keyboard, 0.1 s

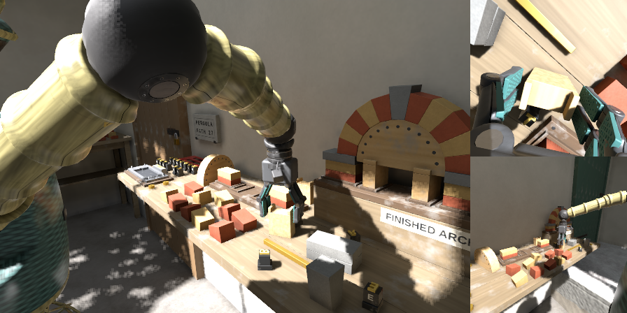R 102 334 726, 0 100 1, -87 0 50, 80. Camera 1246, -2 23 97, 100 7 0

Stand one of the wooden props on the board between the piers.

> x30
